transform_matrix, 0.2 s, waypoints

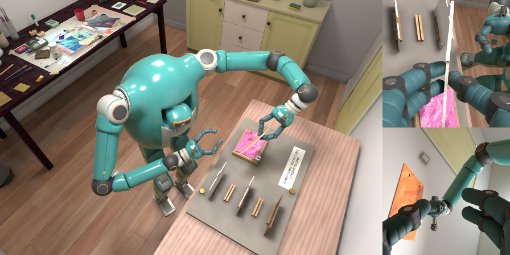R 298 83 184, 24 93 29, -86 6 51, 34, tips 0 -26 145, 12 25 147, -12 25 147. L 448 195 265, -19 -61 -77, -93 -13 34, 0, tips 0 9 145, 12 -7 147, -12 -7 147. Base. Camera 772 -441 1100, -50 40 -77, 62 78 0
right matrix: -0.459 -0.856 0.238 0.298 0.372 0.058 0.926 0.083 -0.807 0.514 0.292 0.184; gripper: 0.034; thumb: 0.000 -0.026 0.145; index: 0.012 0.025 0.147; middle: -0.012 0.025 0.147
left matrix: 0.310 -0.931 -0.191 0.448 -0.781 -0.135 -0.610 0.195 0.542 0.338 -0.769 0.265; gripper: 0.000; thumb: 0.000 0.009 0.145; index: 0.012 -0.007 0.147; middle: -0.012 -0.007 0.147
base: 0.000 0.000 0.000

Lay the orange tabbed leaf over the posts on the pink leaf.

right matrix: -0.458 -0.856 0.238 0.314 0.373 0.058 0.926 0.091 -0.807 0.513 0.292 0.188; gripper: 0.033; middle: -0.012 0.025 0.146
left matrix: 0.322 -0.896 -0.304 0.408 -0.731 -0.032 -0.681 0.230 0.601 0.442 -0.666 0.248; thumb: 0.000 0.000 0.141; index: 0.012 0.000 0.143; middle: -0.012 0.000 0.143
